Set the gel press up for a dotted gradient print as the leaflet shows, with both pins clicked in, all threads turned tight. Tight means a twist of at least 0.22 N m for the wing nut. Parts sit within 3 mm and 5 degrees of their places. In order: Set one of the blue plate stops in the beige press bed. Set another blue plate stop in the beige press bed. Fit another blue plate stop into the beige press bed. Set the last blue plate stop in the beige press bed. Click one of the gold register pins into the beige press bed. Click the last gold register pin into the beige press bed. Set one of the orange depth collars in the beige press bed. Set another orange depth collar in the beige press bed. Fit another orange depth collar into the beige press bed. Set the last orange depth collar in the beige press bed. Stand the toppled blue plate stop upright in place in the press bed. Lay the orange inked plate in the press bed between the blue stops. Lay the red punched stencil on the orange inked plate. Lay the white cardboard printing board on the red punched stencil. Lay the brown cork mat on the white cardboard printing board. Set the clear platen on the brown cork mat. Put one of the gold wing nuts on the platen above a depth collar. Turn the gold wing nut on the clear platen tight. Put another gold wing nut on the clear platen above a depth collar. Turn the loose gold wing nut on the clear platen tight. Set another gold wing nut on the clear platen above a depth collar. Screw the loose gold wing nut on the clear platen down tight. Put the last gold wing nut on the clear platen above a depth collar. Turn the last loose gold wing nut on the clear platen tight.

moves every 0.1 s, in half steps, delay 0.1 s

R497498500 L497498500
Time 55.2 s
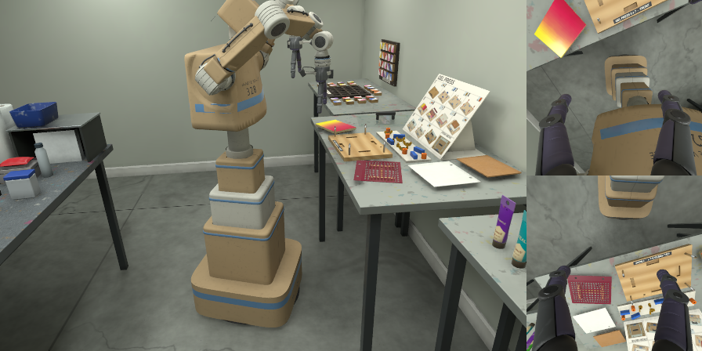C524 R549600616500600500529500596126t500426646i500574647e502520587 L530577681500600500471500404126t500575646i500426647e526504738

R497492500e507504498 L497492500e508500497
R497478500e514502494 L497480500e518494492
R497462500e518492492 L497462500e524482489
R497448500e517482497 L496448499e522472488
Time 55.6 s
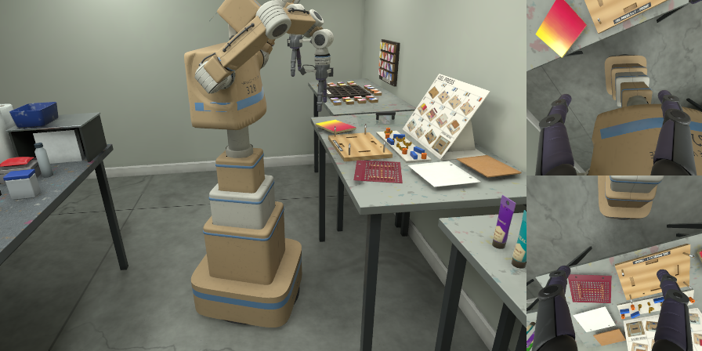C524 R549597617500600500529500596126t500426646i500574647e503520586 L530575681500600500471500404126t500575646i500426647e528504738

R496442499e513474501 L496440499e518468487
R496450499e507468504 L497448500e515470487
R497454500e504462504 L497454500e512468490
R497460500e503462503 L497462500e508464494
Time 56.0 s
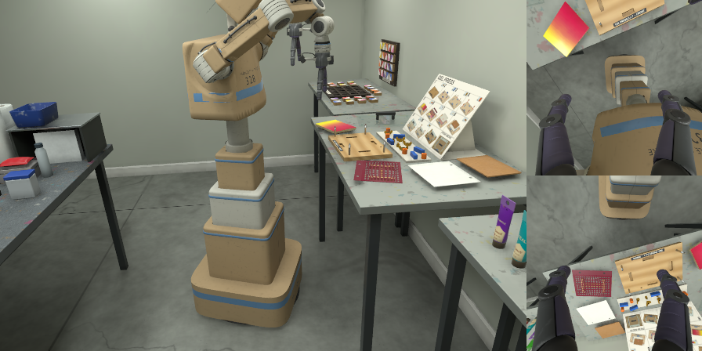C524 R549587616500600500529500596126t500426646i500574647e505515585 L530564681500600500471500404126t500575646i500426647e531497736

R497466500e504464501 L497468500e508464497
Re504480498 L497482500e507478498
Le504494498
L497498500
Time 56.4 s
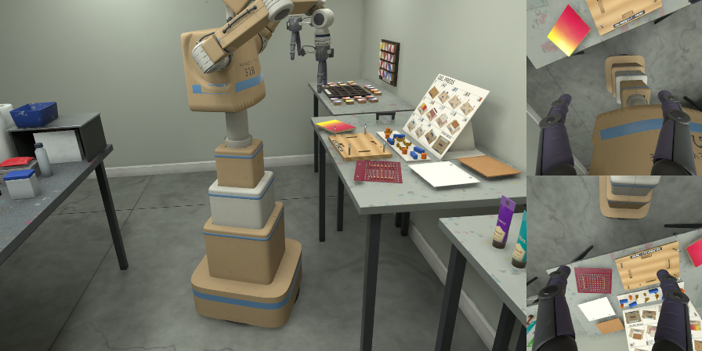C524 R549582616500600500529500596126t500426646i500574647e506508585 L530559681500600500471500404126t500575646i500426647e533491735

hold
hold
hold
Rt500496498i500504498
Rt500487492i500514493
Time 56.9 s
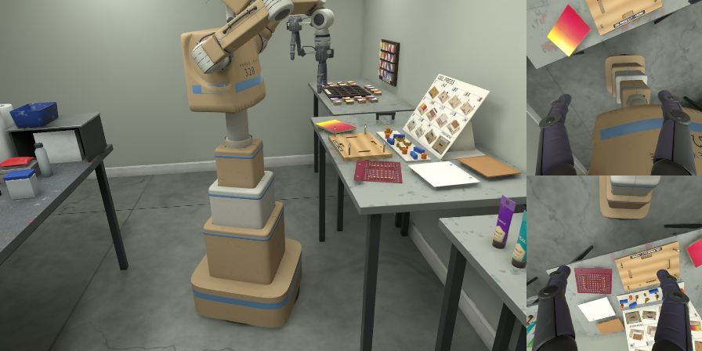C524 R549582616500600500529500596126t500426646i500574647e506508585 L530559681500600500471500404126t500575646i500426647e533491735

Rt500479486i500523487
Rt500478483i500524484
Rt500484487i500517487
hold
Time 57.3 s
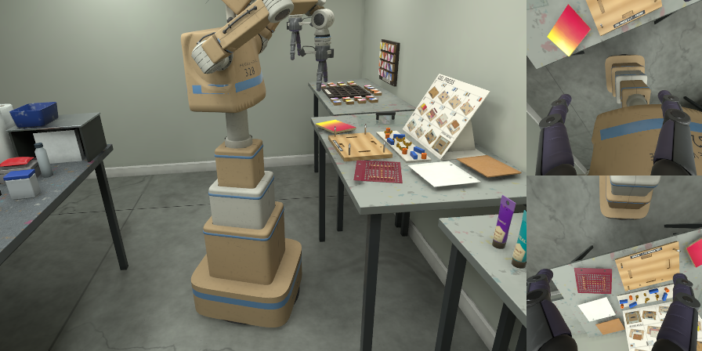C524 R549582616500600500529500596126t500403631i500596634e506508585 L530559681500600500471500404126t500575646i500426647e533491735

hold
hold
R494502483500494500500t500505504i500494503e494496486 L515504519500486500500e499500521
R490508466500488500500t500512510i500487509e488492472 L533512538500474500500e493498543
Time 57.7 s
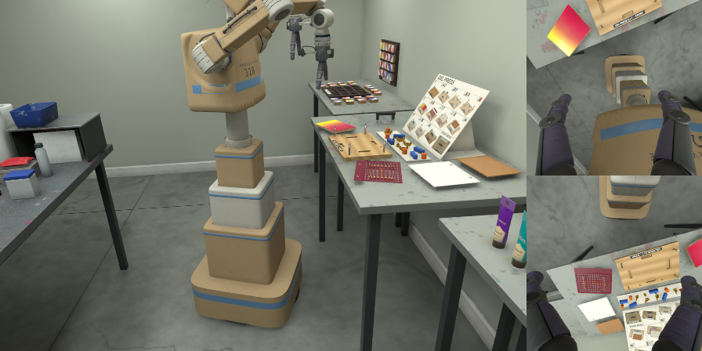C524 R549582616500600500528500596126t500398627i500600630e506508585 L530559681500600500472500404126t500575646i500426647e533491735

R490510461501488499500i500487508e485490469 L542518552500466500500e491498554
R492508468501490499500t500513510i500488508e485490478 L545518555500464500500e488500551
R494504480500494500500t500513509i500488507 L548518558501462499500e486500547
Rt500513508i500488508 L549518556501462499500e485498540
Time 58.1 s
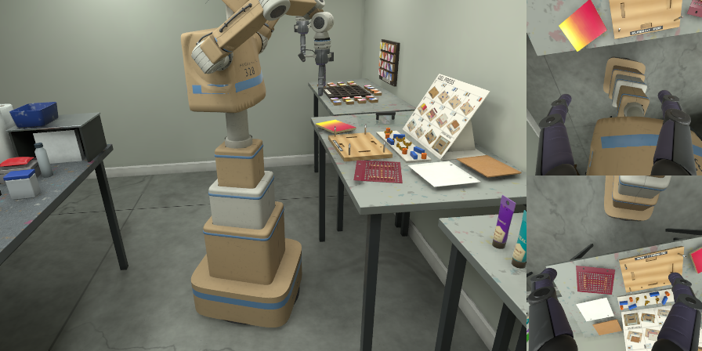C524 R548584609500600500521500598126t500412638i500586639e502506579 L540563692499600500496500400126t500575646i500426647e531491746

Rt500511506i500489506 L549518556500462497500e487502537
Rt500510504i500489504 L546518556500462497500e499510534
Rt500507502i500488502 L548520558501460499500e508518532
Rt500505501i500487501 L549520556501460499500e512522528
